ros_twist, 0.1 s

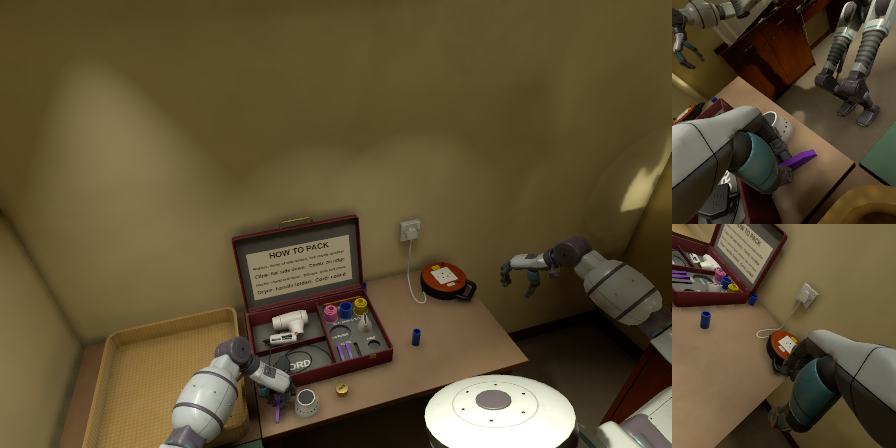R 709 -520 226, 1 0 -100, 90 44 1, 58, tips 22 19 153, 30 97 155, 5 97 155. L 643 365 29, 0 1 -100, 28 96 1, 7, tips 22 -45 153, 30 -72 154, 6 -72 154. Base. Camera -149 355 1249, 80 -21 -57, -27 -96 -3

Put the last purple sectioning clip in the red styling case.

right_twist: {linear: {x: 0.000, y: 0.000, z: 0.000}, angular: {x: 0.00, y: 0.00, z: 0.00}}
right_gripper: {position: 0.058}
right_thumb: {thumb_x: 0.000, thumb_y: 0.000, thumb_z: 0.000}
right_index: {index_x: 0.000, index_y: 0.000, index_z: 0.000}
right_middle: {middle_x: 0.000, middle_y: 0.000, middle_z: 0.000}
left_twist: {linear: {x: 0.001, y: 0.001, z: 0.118}, angular: {x: 0.00, y: 0.00, z: 0.00}}
left_gripper: {position: 0.000}
left_thumb: {thumb_x: 0.000, thumb_y: 0.000, thumb_z: 0.000}
left_index: {index_x: 0.000, index_y: 0.000, index_z: 0.000}
left_middle: {middle_x: 0.000, middle_y: 0.000, middle_z: 0.000}
cmd_vel: {linear: {x: 0.000, y: 0.000}, angular: {z: 0.00}}
